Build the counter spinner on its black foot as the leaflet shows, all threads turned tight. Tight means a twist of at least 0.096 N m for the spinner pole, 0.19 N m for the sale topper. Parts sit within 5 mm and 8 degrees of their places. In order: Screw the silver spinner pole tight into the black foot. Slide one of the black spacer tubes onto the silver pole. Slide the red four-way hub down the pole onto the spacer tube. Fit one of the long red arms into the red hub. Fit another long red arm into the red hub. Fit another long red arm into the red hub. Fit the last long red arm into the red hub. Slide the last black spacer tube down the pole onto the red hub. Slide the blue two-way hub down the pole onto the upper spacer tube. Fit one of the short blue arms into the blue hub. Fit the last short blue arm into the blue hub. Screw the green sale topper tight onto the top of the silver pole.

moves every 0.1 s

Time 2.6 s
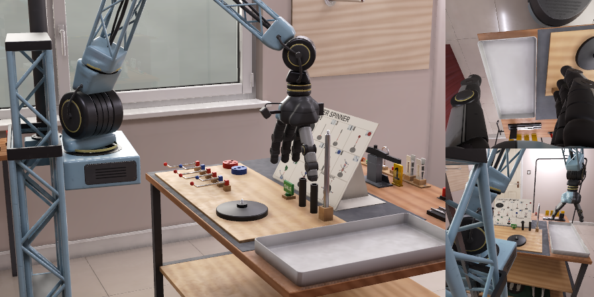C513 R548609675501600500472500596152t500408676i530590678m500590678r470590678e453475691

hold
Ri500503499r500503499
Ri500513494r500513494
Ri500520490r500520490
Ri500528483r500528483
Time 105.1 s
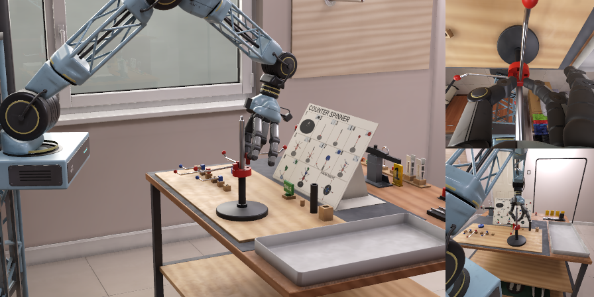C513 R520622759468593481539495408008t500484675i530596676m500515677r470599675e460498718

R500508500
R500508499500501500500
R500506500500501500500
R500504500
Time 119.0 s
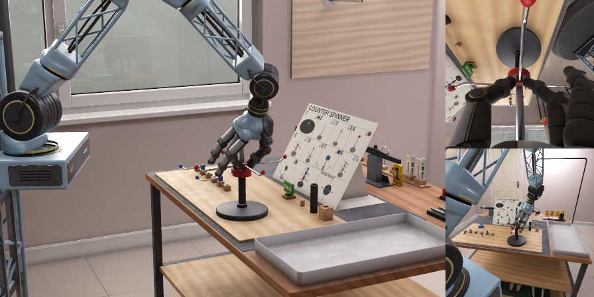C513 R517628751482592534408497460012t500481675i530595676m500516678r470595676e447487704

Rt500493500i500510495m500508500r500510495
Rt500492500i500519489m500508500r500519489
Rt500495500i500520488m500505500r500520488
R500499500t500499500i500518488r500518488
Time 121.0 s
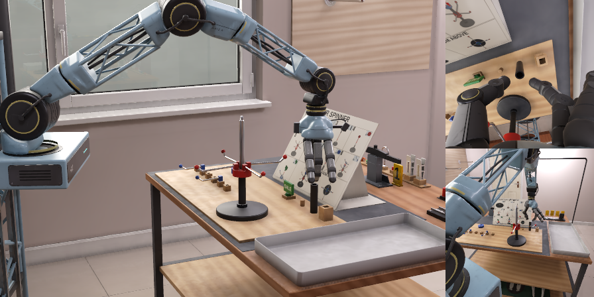C513 R569637755500600500506500400038t500468676i530625656m500529678r470625657e473516717

hold
hold
R500506499
R500512499i500499501
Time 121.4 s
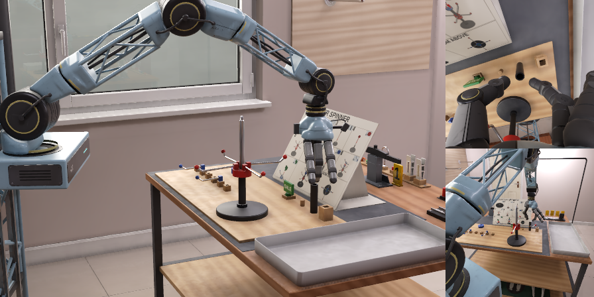C513 R569638755501600500506500400038t500468676i530625656m500529678r470625657e473516717

R500519500e506510497
R500523500
R500521499
R499514500t500501500m500498500
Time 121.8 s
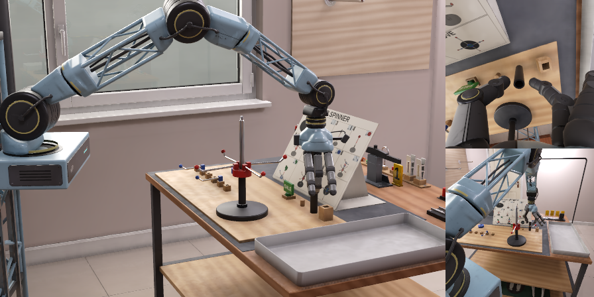C513 R569647755501600500506500400038t500468676i530624657m500529678r470625657e476520716

R499507500t500504500m500495500
hold
Rt500504500m500495500
Rt500504500m500495500
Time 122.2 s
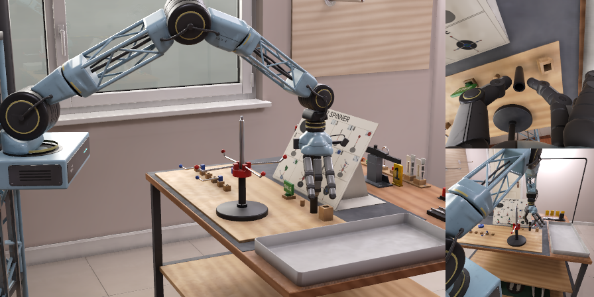C513 R569649755501600500506500400030t500472675i530624657m500525678r470625657e477521717

Rt500504500m500495500
Rt500504500m500495500
R500496500t500504500m500495500
R500491500t500504500m500495500
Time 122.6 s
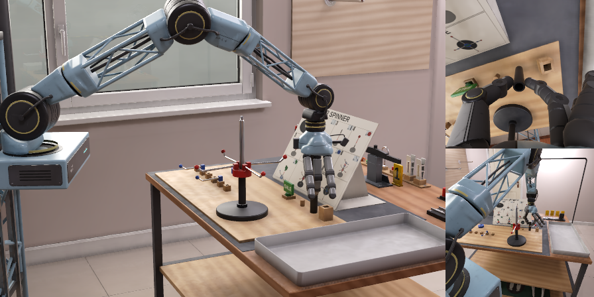C513 R569648755501600500506500400021t500476675i530624657m500520678r470625657e476521717

R500485500t500501500m500497499
R500481499t500503499i500497503m500493497r500497503
R500483499t500506498i500493506m500488495r500493506
R500488500t500508497i500493506m500487495r500493506
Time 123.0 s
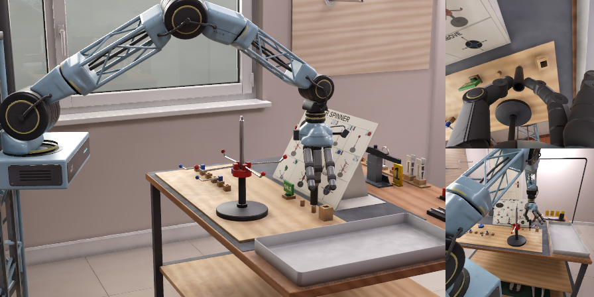C513 R569641755501600500506500400018t500476676i530622660m500518678r470622659e474517716

R500495500t500509497i500492506r500492506
Ri500492506r500492506
Ri500492506r500492506
R500500500i500492505r500492505
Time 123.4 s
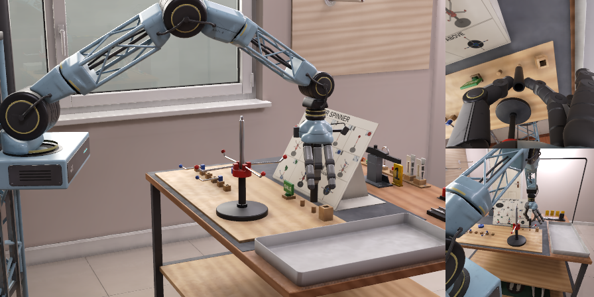C513 R569640755501600500506500400017t500477675i530612667m500517678r470612667e474516717

R499498500500499500500i500492505r500492505
R496491500500496500500i500494504r500493504
R491482500500491500500i500493504r500492504
R483467500500484500500e484477487
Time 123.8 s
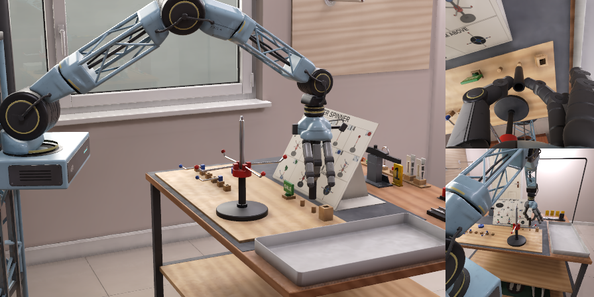C513 R567636755501600500512500401017t500477675i530604673m500517678r470603673e472514716

R476455501500478500500i500498501r500494503
R473449500500476500500i500498501r500494503
R473448501500475501500
R473448500500474501500
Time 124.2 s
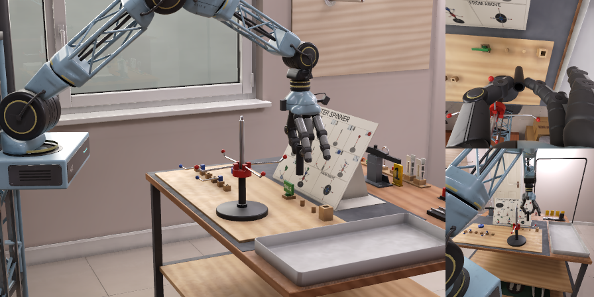C513 R556616756502600500546499411017t500477675i530600674m500517678r470596676e460499710

R473447499500474501500e471472484
R472447500500474501500
R473448500500474501500
R473448501500475502500
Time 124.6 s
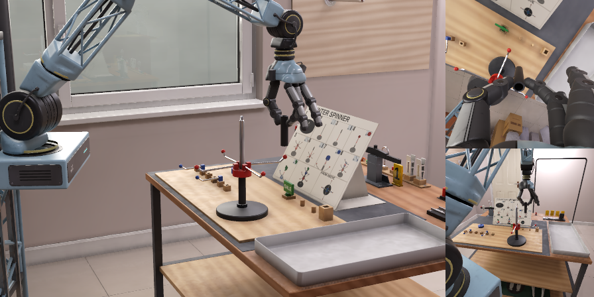C513 R544593755502600500576498435017t500477675i530599675m500517678r470595676e446486704

R472448501500475502500
R470452501500474501500e469480490
R466459501500472501500
R460474500500471501500
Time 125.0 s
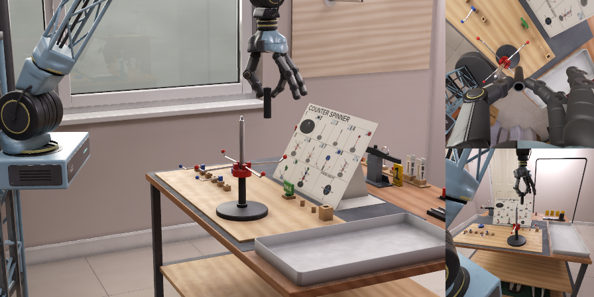C513 R531573756502600500595498470017t500477675i530599675m500517678r470595676e432477701

R455490500500471501500
R461499500500477501500
R473502500500484501500
R487502501500492501500
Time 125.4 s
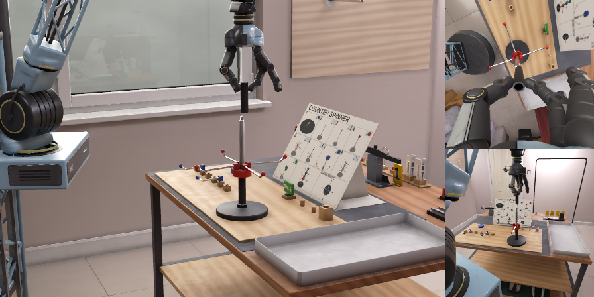C513 R515571756502600500600498504017t500477675i530599675m500517678r470595676e418470700

hold
hold
R500500499
hold
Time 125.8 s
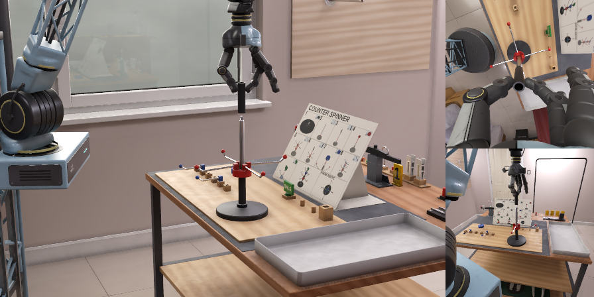C513 R514571756501600500600499506017t500477675i530599675m500517678r470595676e418470700

hold
hold
R501504500
R501509500
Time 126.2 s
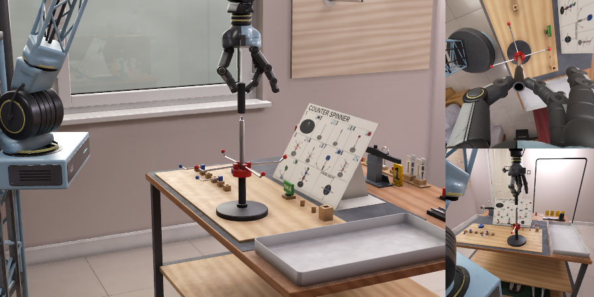C513 R514572756501600500600499506017t500477675i530599675m500517678r470595676e418470700

R501514500e506503496
R500519500e508504495
R499527500e510506496
R500534500e513507497
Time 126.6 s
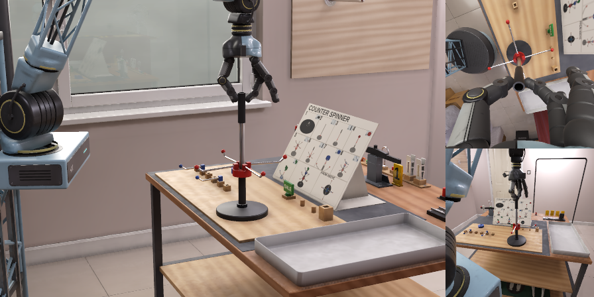C513 R514580756501600500600499506017t500477675i530599675m500517678r470595676e422472698

R500539500e516509497
R500542500e518510497
R500544500e519511497
R500543500e520512498
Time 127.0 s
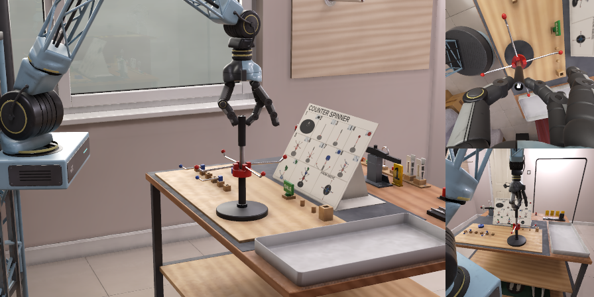C513 R514598756501600500600499506017t500477675i530599675m500517678r470595676e430476697

R500539500e519511498
R500533500e516510499
R500523500e511507500
R500512500t500507498i500499500m500491497e505504500
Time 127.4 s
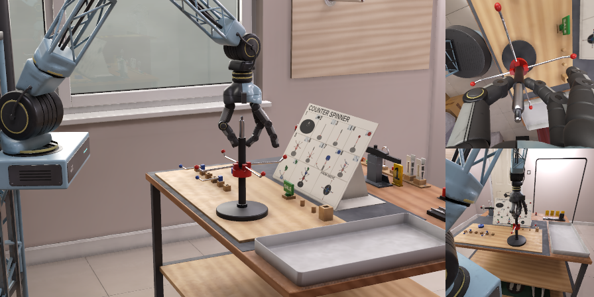C513 R515613756501600500600499506017t500477675i530599675m500517678r470595676e437481696

R499504500t500502499m500497499e501501500
R500501500500501499500t500499500i500501500m500501500
R500500500i500501500
R500500500500500500500t500499500m500501500
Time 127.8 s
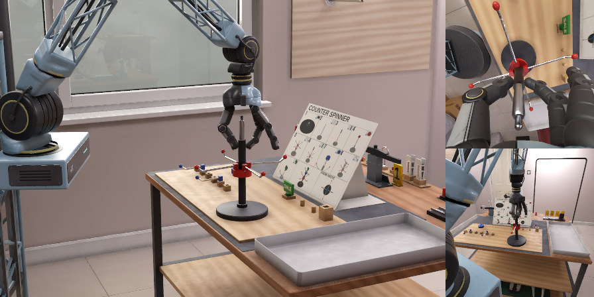C513 R515614756502600500600498505020t500476676i530600675m500519678r470595676e437481697

Rt500499500
Rt500497500m500503500
Rt500492500i500508495m500508500r500510495
Rt500490500i500514491m500510500r500517491
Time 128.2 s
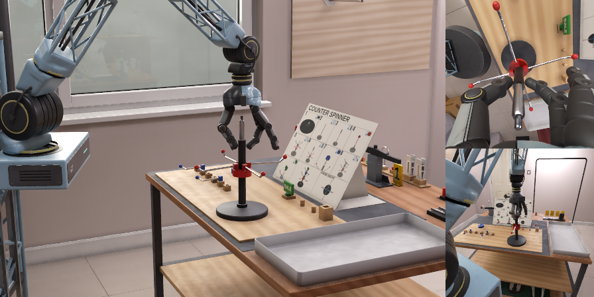C513 R515614756502600500600498505026t500472676i530601674m500522678r470597676e438481697

Rt500494500i500519487m500508500r500519489
Rt500501500i500515489m500502500r500516489
R499499506t500499500i500511491m500503500r500511491
R499498515t500496500i500507494m500506500r500510492
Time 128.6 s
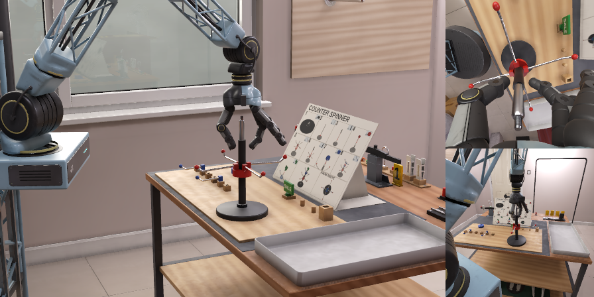C513 R515614757502600500600498505038t500468676i530620661m500529678r470618663e438481697

R498497531500499500500t500491500m500509500
R497497545500497501500t500489500m500511500
R497499554500492501500t500488500i500501499m500511500r500501499e519511521
R498503556500486500500t500489500m500510500e524516521
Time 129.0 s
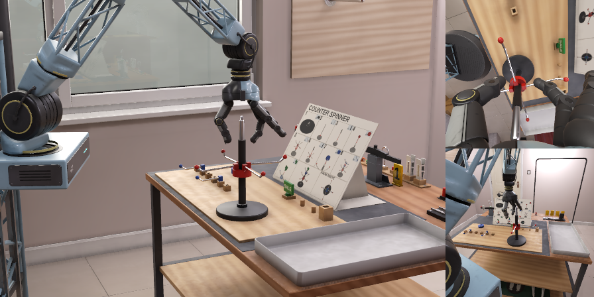C513 R513613775501600500599499511060t500457676i530624657m500541678r470624657e443484705

R500508555500481500500t500493500e527519523
R500511556500478500500r500502498e528522525
R500516556500477500500e528525526
R500519554501477499500e528527527
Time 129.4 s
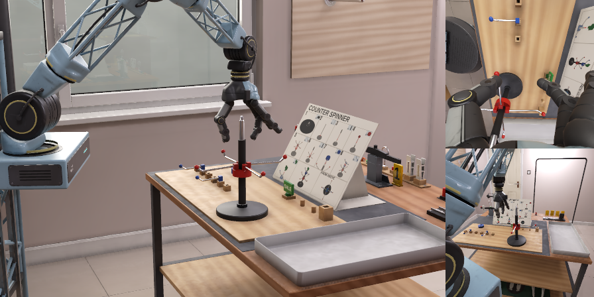C513 R514618799500600500591500541072t500451676i530624657m500547678r470623659e455494716

R500521553501478499500e527529529
R500522552501478499500e525531531
R500524552501478499500e523533533
R499524552500478500500e520533535
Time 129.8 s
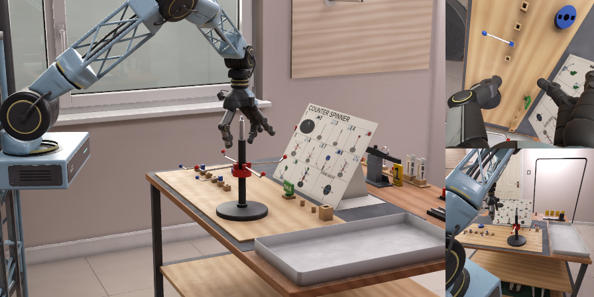C513 R514627822500600500572500569073t500451676i530624657m500547678r470623659e467508729

R499524552500478500500e518534537
R500524552501479499500e515535537
R500524552501479499500e512536537
R500523551501478499500e510538539
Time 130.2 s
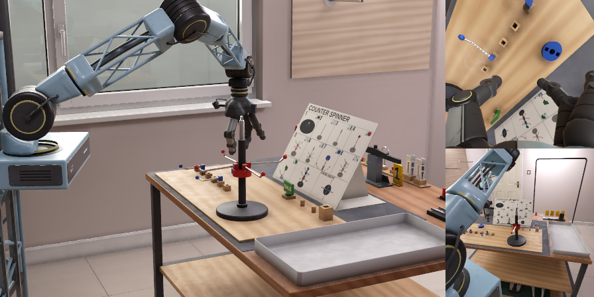C513 R514638845500600500546500589073t500451676i530624657m500547678r470623659e474524746

R500523551501478499500e507538540
R501523549501479499500e503537540
R500518541501483499500e500531534
R500512528501489499500
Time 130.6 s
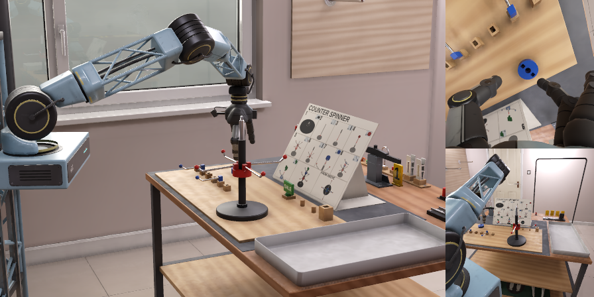C513 R514647866500600500517500599073t500451676i530624657m500547678r470623659e476540763

R500505514501494499500
R501501504
hold
hold
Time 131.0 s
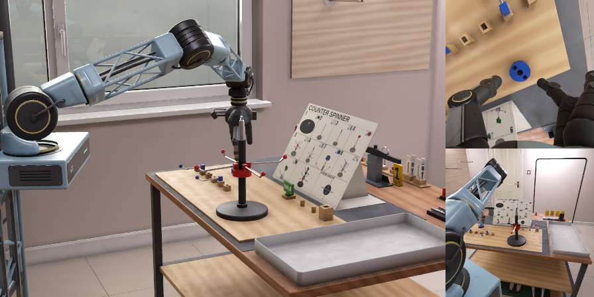C513 R514649869500600501511499599073t500451676i530624657m500547678r470623659e475543766

hold
hold
R500504500
R500508500
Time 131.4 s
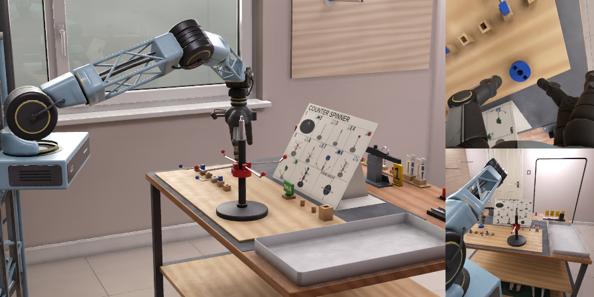C513 R514650869501600501512499599073t500451676i530624657m500547678r470623659e476543766

R500515501
R500520501
R500523500
R500522500
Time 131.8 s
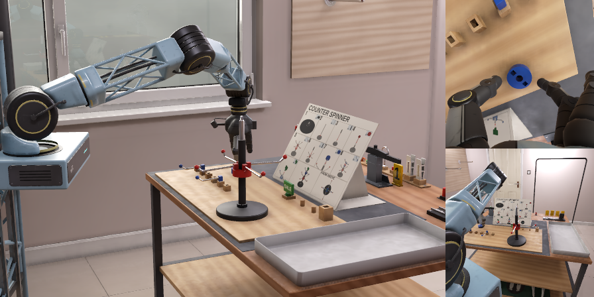C513 R514659870500600501512499599073t500451676i530624657m500547678r470623659e476547768

R500517500
R500510501t500502500m500498500r500502498
R500504500t500505500m500495500
R500501500500501500500e502503498
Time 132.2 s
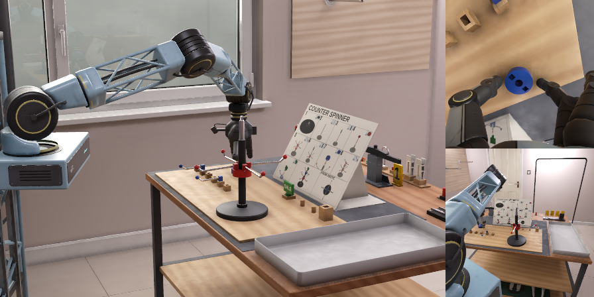C513 R514663870501600501512499599068t500453676i530624657m500544678r470622659e477550769

Rt500505500m500495500
R500500499500500500500t500505500m500495500
Rt500505500m500495500
Rt500505500m500495500
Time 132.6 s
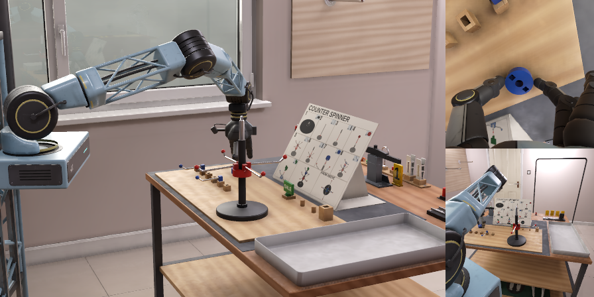C513 R514663870500600501512499599057t500458676i530624657m500539678r470622659e477551769

Rt500505500m500495500
R500499500t500501500m500495500
R500495500t500503500i500499501m500495499r500502498
R500490500t500507498i500495504m500489497r500499501
R500483500t500511498i500493506m500485496r500494505
